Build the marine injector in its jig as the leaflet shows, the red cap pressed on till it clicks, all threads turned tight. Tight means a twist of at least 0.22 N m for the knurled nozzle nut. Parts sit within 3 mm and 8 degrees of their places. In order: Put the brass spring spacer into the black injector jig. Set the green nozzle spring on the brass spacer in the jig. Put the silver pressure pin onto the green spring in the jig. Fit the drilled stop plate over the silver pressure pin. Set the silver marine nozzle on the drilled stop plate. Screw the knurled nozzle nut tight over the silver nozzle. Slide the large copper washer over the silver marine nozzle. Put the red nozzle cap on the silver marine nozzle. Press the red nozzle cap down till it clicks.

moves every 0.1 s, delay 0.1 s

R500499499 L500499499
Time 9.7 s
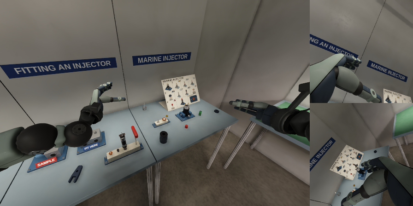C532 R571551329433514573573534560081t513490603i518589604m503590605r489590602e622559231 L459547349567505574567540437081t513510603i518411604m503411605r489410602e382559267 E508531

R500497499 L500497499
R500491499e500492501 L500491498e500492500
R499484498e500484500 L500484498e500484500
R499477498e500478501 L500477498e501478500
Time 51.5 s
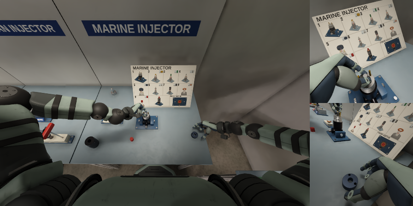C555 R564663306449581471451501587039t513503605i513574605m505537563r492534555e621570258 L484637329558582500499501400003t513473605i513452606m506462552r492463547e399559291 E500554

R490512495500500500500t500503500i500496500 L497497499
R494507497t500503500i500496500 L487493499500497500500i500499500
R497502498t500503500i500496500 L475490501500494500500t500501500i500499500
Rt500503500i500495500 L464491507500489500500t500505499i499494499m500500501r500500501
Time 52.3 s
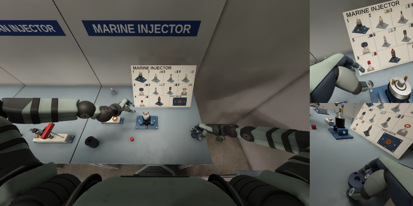C555 R562666305450581471451501587028t513510605i513564606m505537563r492534555e621571261 L462635340555582517529500404021t513484604i513438605m506463557r492466552e390558282 E500554

Rt500504500i500494500 L464514535500478501500t500512500i500489500m500500505r500500503
Rt499500500i499500500 L464515534500478501500t500512500i500489500m500500503r500500502
Rt500508499i501492498m500500499 L464515534500477501500i500492500
Rt501516497i502485496m501500497r500500498 L464515534500477501500t500504500m500500501
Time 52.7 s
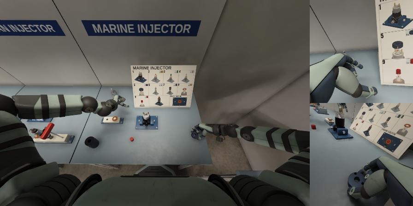C555 R562666305450581471451501587025t513512605i513562605m505537562r492534555e621571261 L446641355546582533558500419041t513498605i513425605m505464562r492466555e393560286 E500554

Rt502522495i503479493 L464514535500478501500t500501500
Ri502480494m500500497r500500497 L464515535499478501500
Rt501522495i502478494m500500497 L464515535499477501500t500499500e522517521
Ri502479494r500500498 L464515535500477501500e523521520
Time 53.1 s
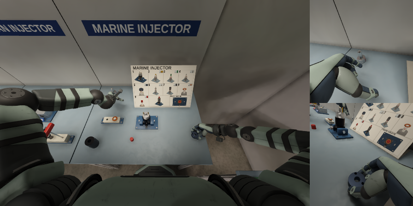C555 R562666305450581471451501587023t513513604i513560605m505537558r492534552e621571261 L431647371533583545581500442043t513499604i513423605m505463562r492466555e401564294 E500554

Rm500500497r500500498 L464515534500478501500
L467514532500479501500
Rt502522495m500500497r500500498 L470512529500481501500
L476509523500485501500
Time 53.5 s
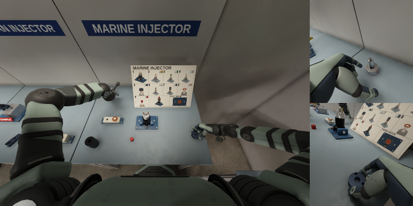C555 R562666305450581471451501587023t513513604i512560605m505537555r492534550e620571261 L415654386516583553596500471042t513498604i513423605m505463562r492466555e412574301 E500554

Rm500500498r500501498 L482506516500490500500
L490503507500494500500
hold
Rm500501499r500501499 L499499499
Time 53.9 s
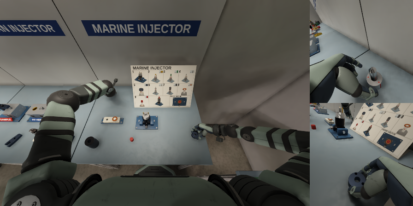C555 R562666305450581471451501587023t513513604i512560605m505537553r492535548e621571261 L412655389512583554598500479042t513498604i513423605m505463562r492466555e418578304 E500554

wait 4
R499499499
hold
hold
R497489500
R493478501
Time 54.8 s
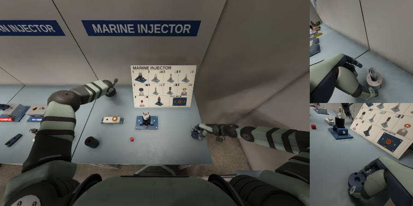C555 R562666305450581471451501587023t513513604i512560605m505538553r492535548e621571260 L412655389512583554598500478042t513498604i513423605m505463562r492466555e418578304 E500554

R483471504
R472470507
R461472510
R455474512
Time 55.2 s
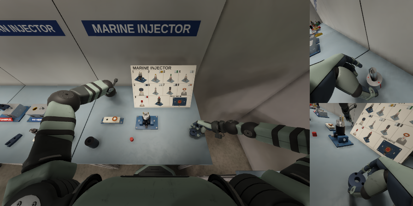C555 R551653308450581471451501587023t513513604i512560605m505538553r492535548e620566261 L411655390512583554598500479042t513498604i513423605m505463562r492466555e418578304 E500554

R453475513
R453475513
R453476512e478489532
R453476512t501522495r500501499
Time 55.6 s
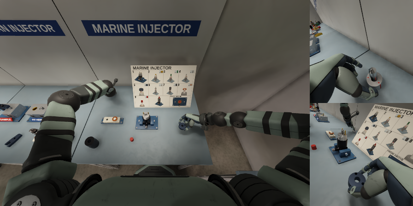C555 R534645313450581470451501587023t513513604i512560605m505538553r492535548e612560274 L412655389512583554598500478042t513498604i513423605m505463562r492466555e418578303 E500554

R454475512
R453475512
R453476513
R453477513
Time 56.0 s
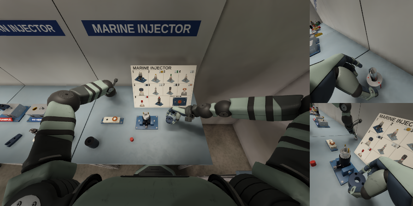C555 R514635319450581470451501587023t512513604i512560605m505538553r492536547e600553286 L412655389512583554598500479042t513498604i513423605m505463562r492466555e418578303 E500554

R453479513
R453482513500501501500
R456490512
R462499510e466505519
